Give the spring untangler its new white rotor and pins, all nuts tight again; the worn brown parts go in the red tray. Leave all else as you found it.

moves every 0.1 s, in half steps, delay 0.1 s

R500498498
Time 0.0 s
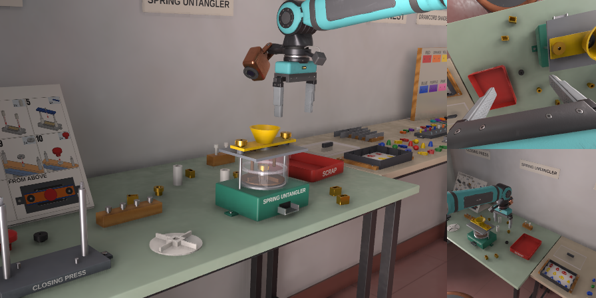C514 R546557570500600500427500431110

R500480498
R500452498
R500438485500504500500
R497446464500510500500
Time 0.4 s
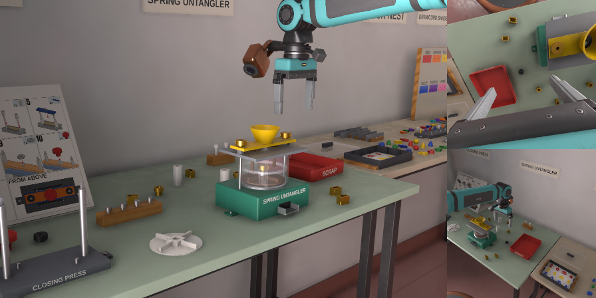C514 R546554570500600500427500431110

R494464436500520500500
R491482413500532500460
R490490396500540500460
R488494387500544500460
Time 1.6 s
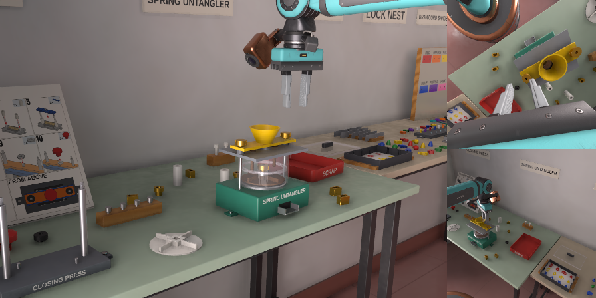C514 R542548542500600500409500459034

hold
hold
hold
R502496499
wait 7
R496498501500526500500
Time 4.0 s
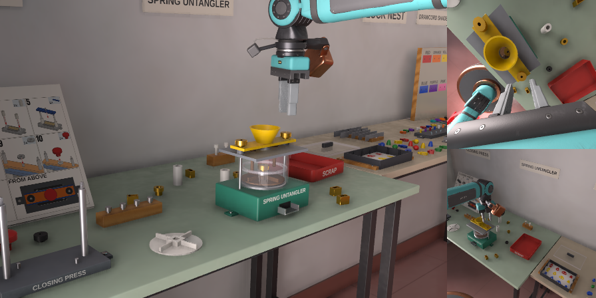C514 R538553545500600500470500595034

R502530499500628500500
R502542500500592500500
R502554499500554500500
R502558499
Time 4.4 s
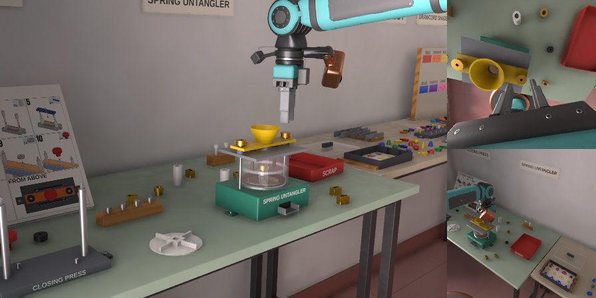C514 R538559545500600500540500592034

R500552498
R502536499
hold
hold
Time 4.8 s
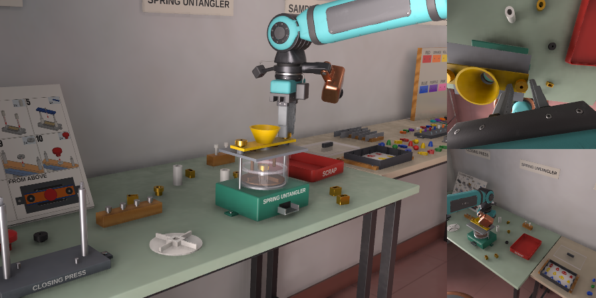C514 R538566545500600500546500589034

hold
hold
hold
R500498498500500500480
hold
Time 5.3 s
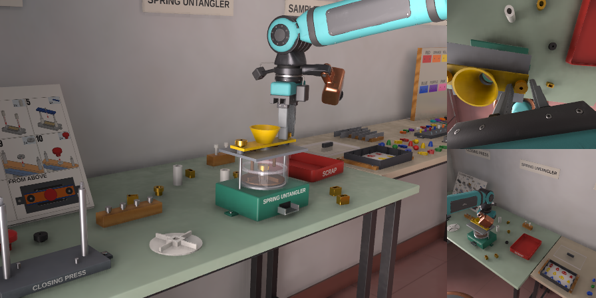C514 R538567545500600500545500589034

hold
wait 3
R500498498500454500500
R500498498500408500500
R500498498500366500500
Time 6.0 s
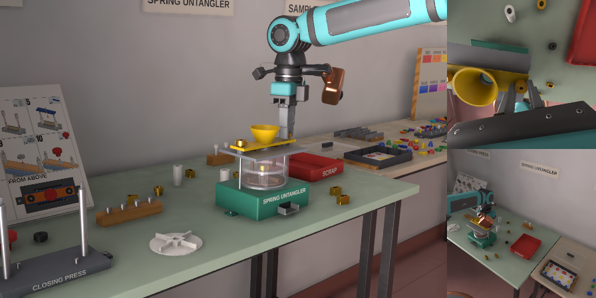C514 R538567545501600500545500589023

R500498498500348500500
R500498498500342502500
R500498498498338500500
R500498498498338500500
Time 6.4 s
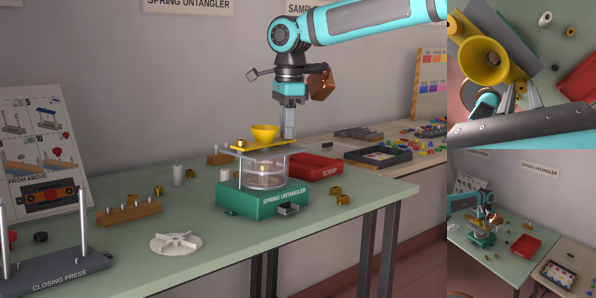C514 R538567545501600500474500596023

R501498496498338500504
R501498496498338500500
R501498496498338500500
R501498496498338500500
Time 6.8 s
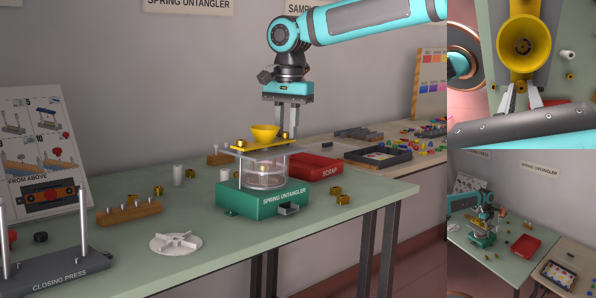C514 R538567545501600500411500546024

R501498494498338500500
R503498495498338500500
R503498495498338500500
R503498495498338500500
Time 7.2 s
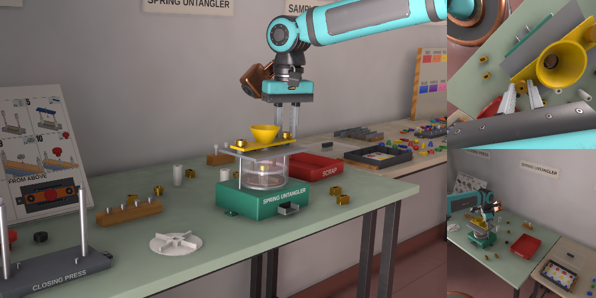C514 R538567545500600501406501465024

R503498495498338500500
R505498495498338500500
R505498497498338500500
R505498497499338498500
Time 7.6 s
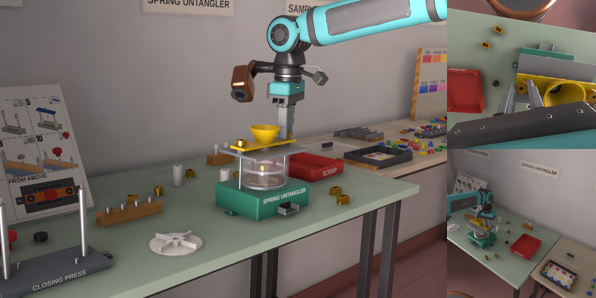C514 R538567545500600501463501407024

R505498497499338498500
R505498497499338498500
R505498497499338498500
R504498499499338498500
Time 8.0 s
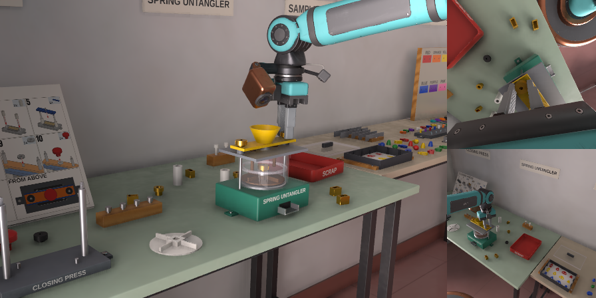C514 R538567545500600501535501406024

R504498499499338498500
R504498499500338498500
R504500499500338498500
R504500499500338498500
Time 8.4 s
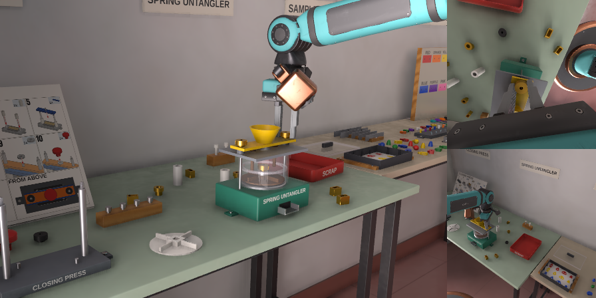C514 R538567545499600500596501473024

R504500501500346498500
R502500500500384498500
hold
hold
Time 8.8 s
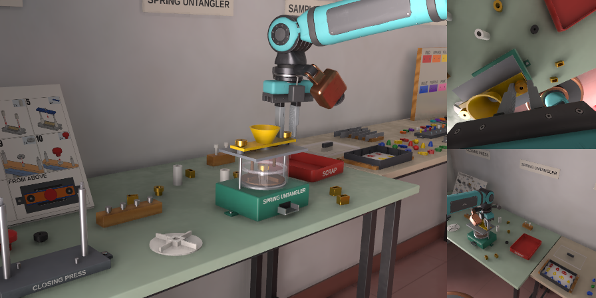C514 R538567545500600500587500550024

hold
hold
hold
R502498499500500500500
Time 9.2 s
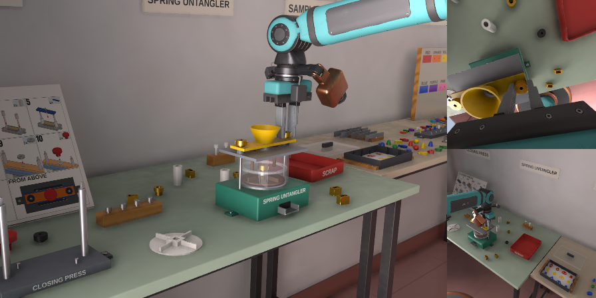C514 R538567545500600500579500561024

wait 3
R502498500502544500510
R502500500502586500507
R502500500502626500500
R500498498500642500500
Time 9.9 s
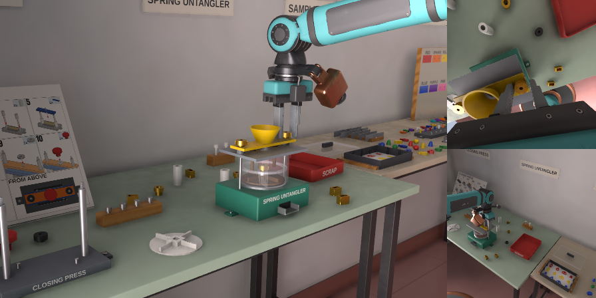C514 R538567545500600500587500548031

R500498498500648500500
R500498498500650500500
R502498499500650500500
R502498499500650500500
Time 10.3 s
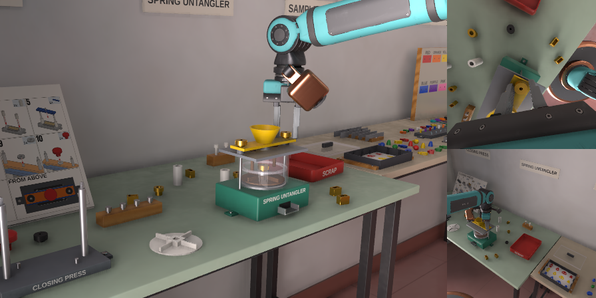C514 R538567545501600500597499476031

R502498499500650500500
R500498498502650500500
R500498500502650500500
R500498498502650500500
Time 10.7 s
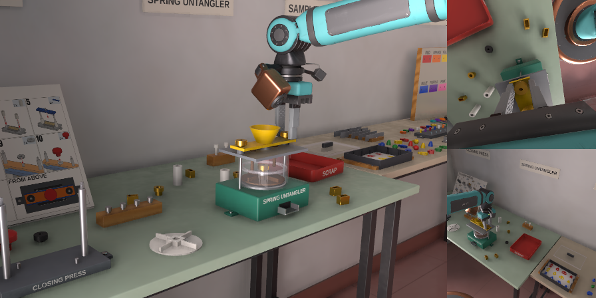C514 R538567545501600500553499415031

R502498499501650502500
R502498499501650502500
R502498499501650502500
R502498499500652500500
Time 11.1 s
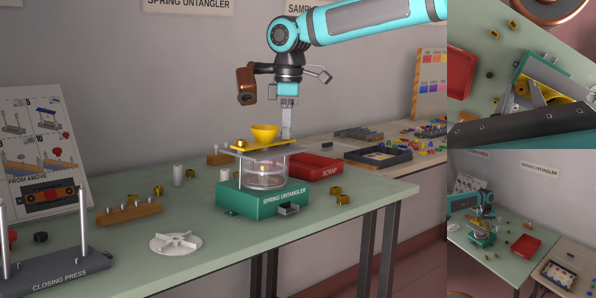C514 R538567545500600500478500402031

R500498500500652500500
R500498500500652500500
R500498500502650500500
R502498499502650500500
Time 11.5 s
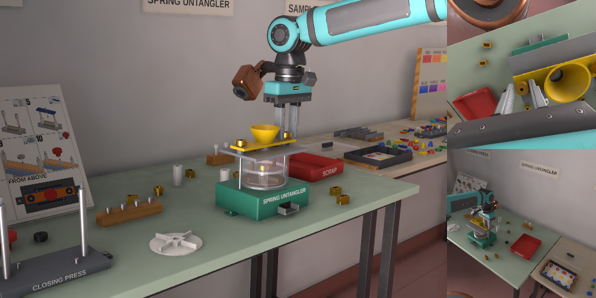C514 R538567545500600499421500439031

R502498499502650499500
R502498499500650500500
R500498498500650500500
R500498498500650500500
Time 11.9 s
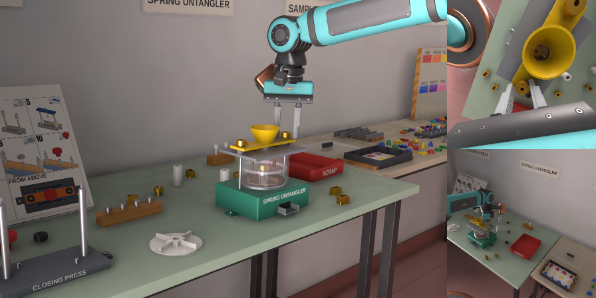C514 R538567545500600500402500521031

R500496498500650500500
R500496498500644498500
R500496500500608498500
R500496500500558500487
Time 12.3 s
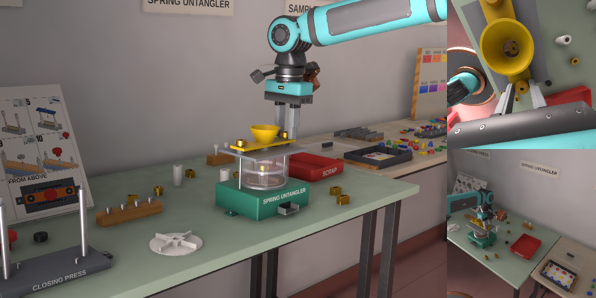C514 R538567545500600500445500584031

R500498500500486500500
R502498499500424500500
R502498499500380500500
R502498499500360500500
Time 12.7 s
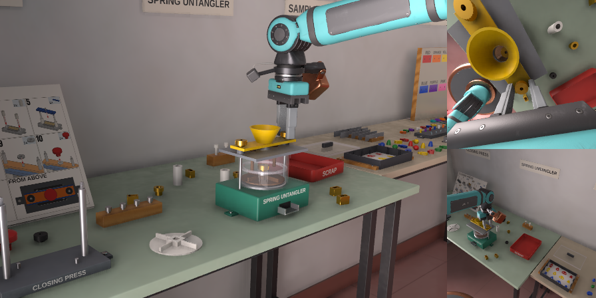C514 R538567545500600500462500592031

R502498499500352500500
R502498499500350500493
R502498499500350500504
R502498499500350500500
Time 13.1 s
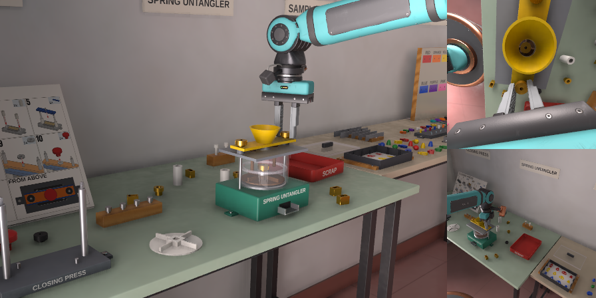C514 R538567545500600500407500537023

R502498499498350500500
R502498499498350500500
R502498499498350500500
R502498499500350500500
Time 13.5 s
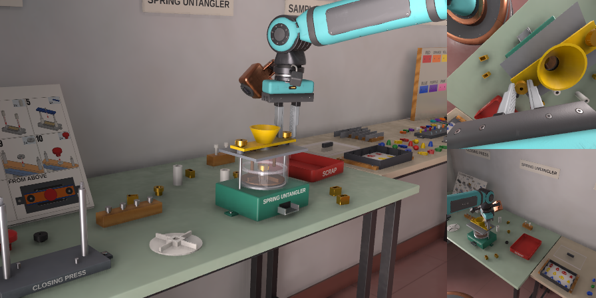C514 R538567545500600500408500461024

R502498499500350500500
R502498499500350500500
R502498499498348500500
R502498499498348500500
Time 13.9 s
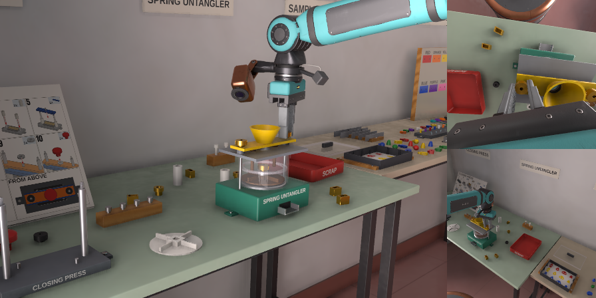C514 R538567545500600500461500408023

R502498499498348500500
R502498499498350500500
R502498499498350500500
R502498499498350500500
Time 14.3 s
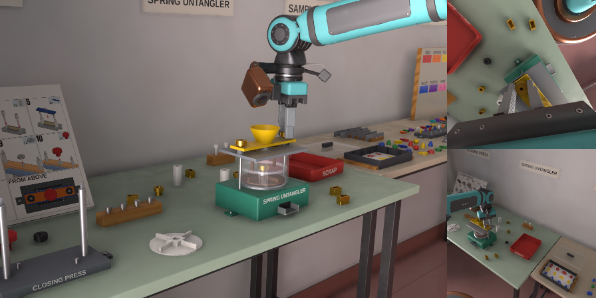C514 R538567545500600500538500407023

R502498499500350500500
R502498499500350500500
R502498499500350498500
R502498499500350498500
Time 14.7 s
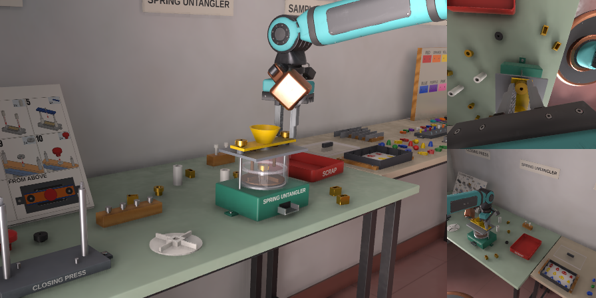C514 R538567545500600500588500452023

R502498499500348498500
R502498499500356498500
R502498499500392500500
hold
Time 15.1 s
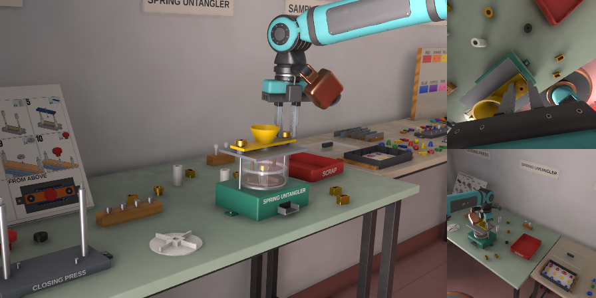C514 R538567545500600500593500536023

hold
R502500499500490498500
hold
hold
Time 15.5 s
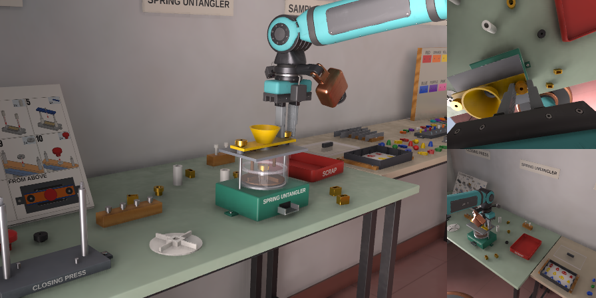C514 R538567545500600500580500560023

R502500499500542500510
R502500499500586500507
R502498499500626500500
R500498498500642500500
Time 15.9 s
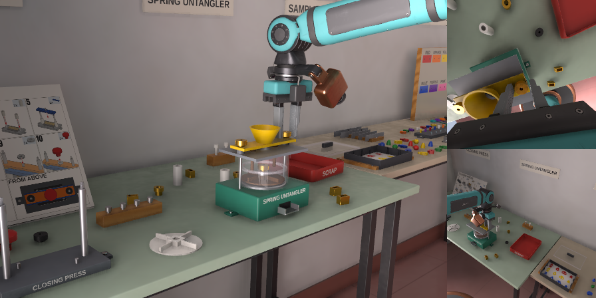C514 R538567545500600500587500549033

R500496498500648500500
R500498498500650500500
R502498499500650500500
R502498500500650500500
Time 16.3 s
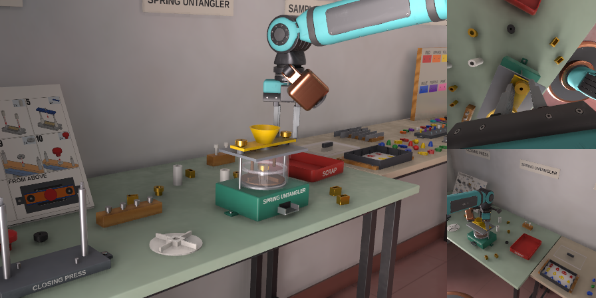C514 R538567545500600500597500477030

R502498500500650500500
R500498500500650500500
R500498498502650500500
R500498498502652500500
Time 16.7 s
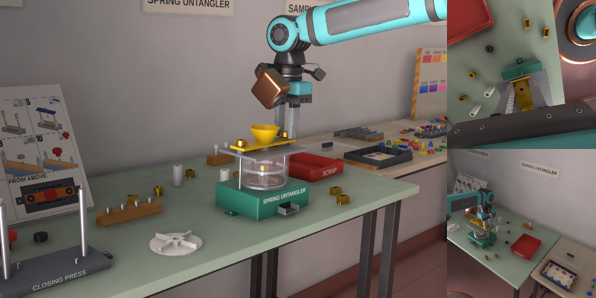C514 R538567545501600500553499415030

R502498499502652500500
R502498499502652500500
R502498499502650500500
R502498499502650500500
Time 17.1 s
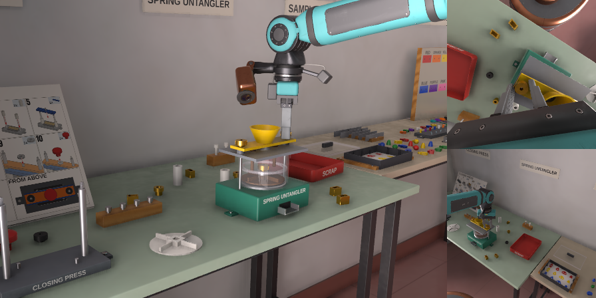C514 R538567545501600500487500401030

R500498498502650500500
R500498498502650500500
R500498498500650500500
R502498499500650500500
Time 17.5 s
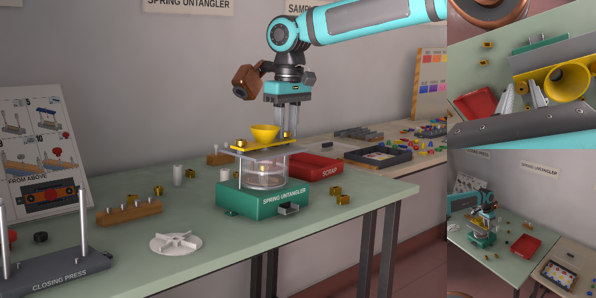C514 R538567545501600500415501447030

R502498499500650500500
R502498499502650500500
R500498498502650500500
R500498498502650500500
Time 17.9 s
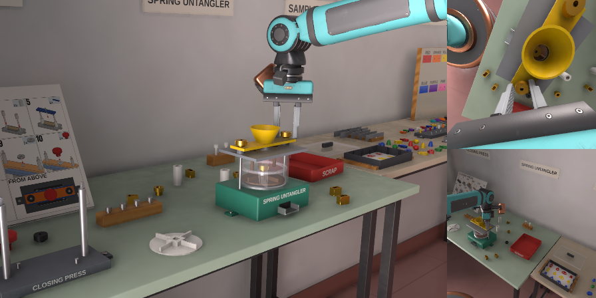C514 R538567545500600499402500521030

R500496500500652500500
R502496500500644500500
R502496500500608500500
R502496499500558498487
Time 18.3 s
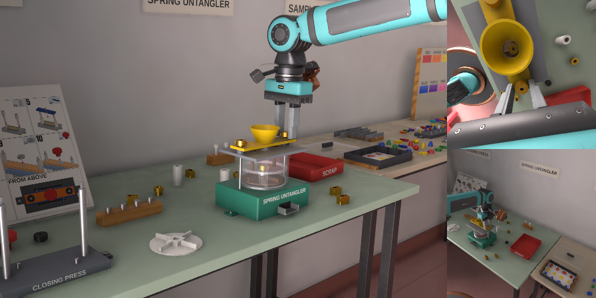C514 R538567545500600500445500584030

R500498498500486498500
R500498498500424500500
R500498498500380500500
R500498498500360500493
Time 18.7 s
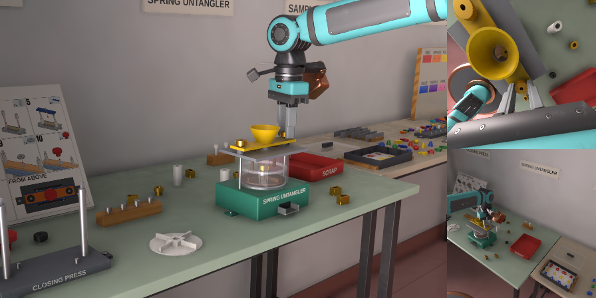C514 R538567545500600500462500593024

R500498498500352500500
R500498498498350500500
R500498498498350500500
R500498498498350500500
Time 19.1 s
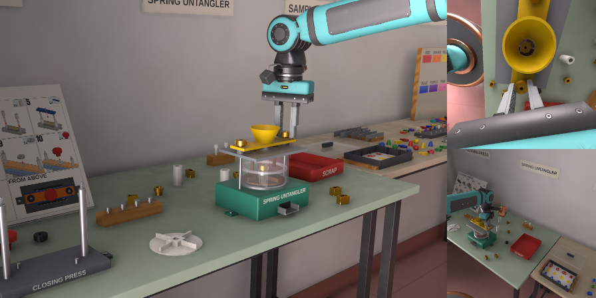C514 R538567545500600500411500546024

R500498498500350500500
R502498499500350500500
R502498499500350500500
R502498499500350500500
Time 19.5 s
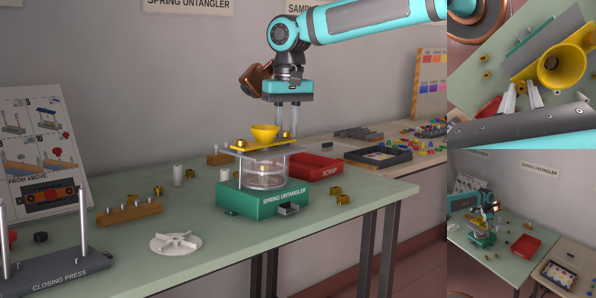C514 R538567545500600500408500462024

R502498499500350500500
R502498499500348500500
R502498499498348500500
R502498499498348500500
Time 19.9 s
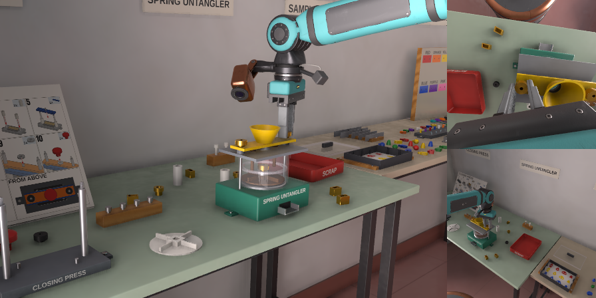C514 R538566545500600500461500408024

R502498499498350500500
R502498499498350500500
R502498499498350500500
R502498499500350500500
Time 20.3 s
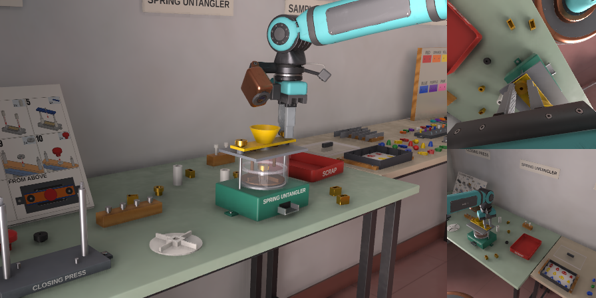C514 R538566545500600500538500407024

R502498499500350500500
R502498499500350498500
R502498499500350498500
R502498499500348498500
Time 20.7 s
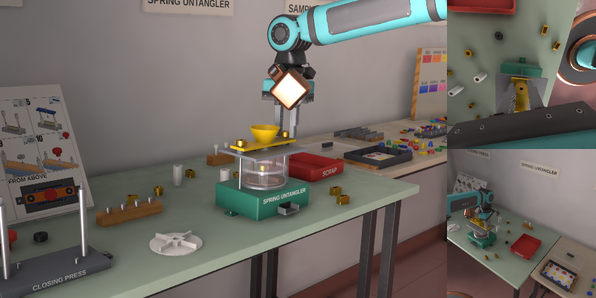C514 R538566545500600500592500460024

R502498499500348500500
R502498500500356500500
R502498500500392500500
hold
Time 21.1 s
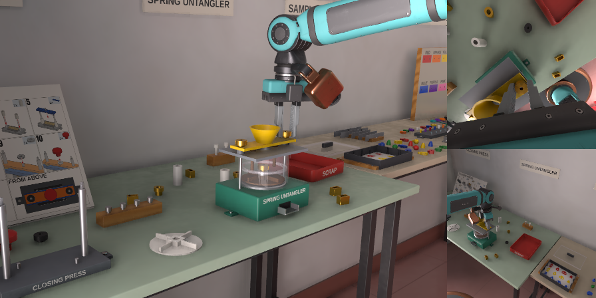C514 R538566545500600500593500536024

hold
hold
hold
hold
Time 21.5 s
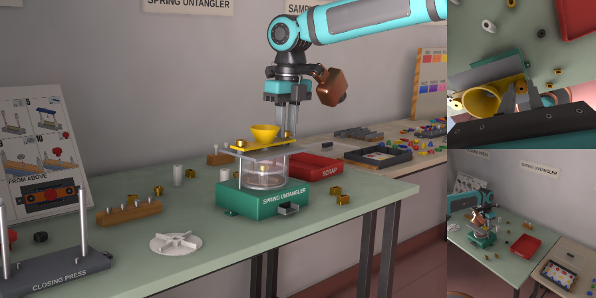C514 R538566545500600500580500560024

R500498498500542500510
R500498498500586498507
R500498498500626498500
R502498499500642500500
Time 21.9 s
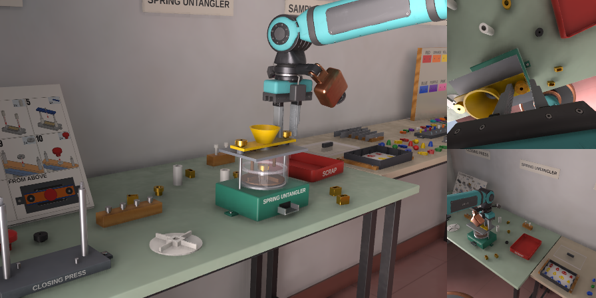C514 R538566545500600500584500555034

R502498499502648500500
R502498499502650500500
R502498499500650500500
R500498500500650500500
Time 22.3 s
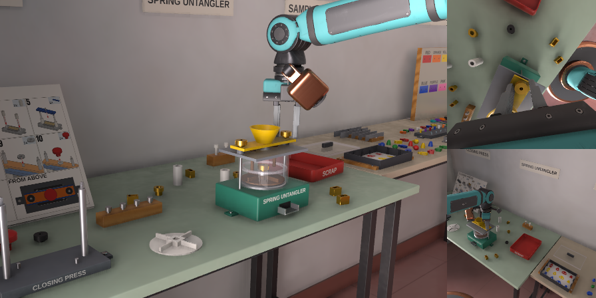C514 R538566545500600500599500486031

R502498500500650502500
R500498500502650500500
R502498499502652500500
R502498499502652500500
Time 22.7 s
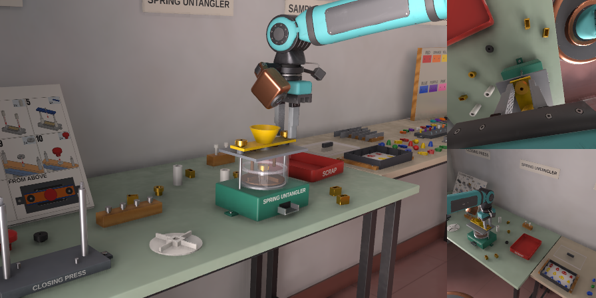C514 R538566545501600500553500415031

R502498499502650500500
R502498499501650502500
R500498498501650502500
R500498498500650500500
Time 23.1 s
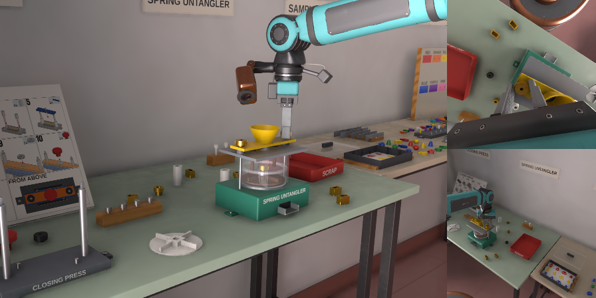C514 R538566545501600500478500403031

R500498498500650500500
R500498498500650500500
R502498499502650500500
R502498499502652500500
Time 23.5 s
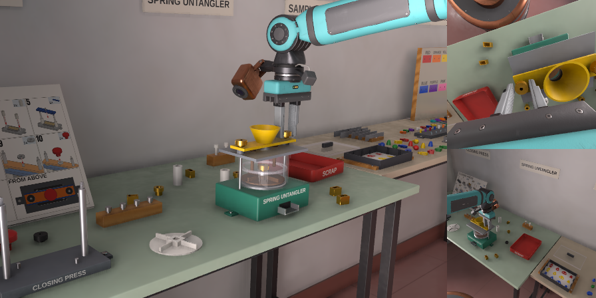C514 R538567545500600499416500446031

R502498499502652500500
R500498498500652500500
R500498498500650500500
R500498500500650500500
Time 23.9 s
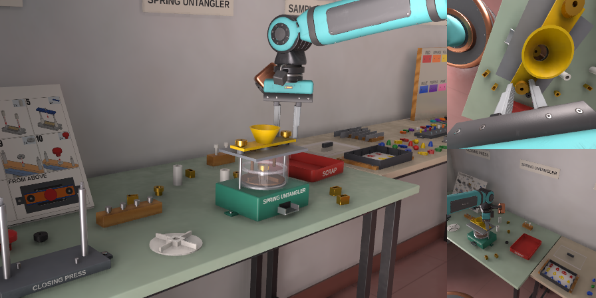C514 R538567545500600500402500522031

R502498500500650498500
R502498500500644498500
R502496499500608498500
R500496498500558500487
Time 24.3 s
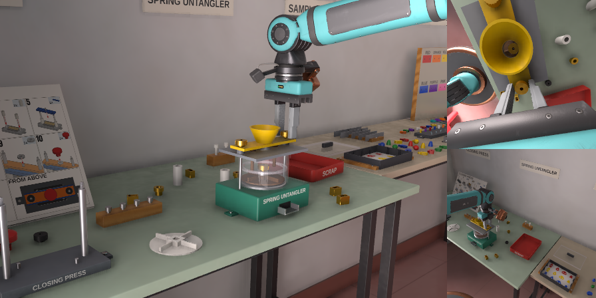C514 R538567545500600500438500578031

R500496498500484500500
R500498498500424500500
R500498498500380500500
R500498498500360500493
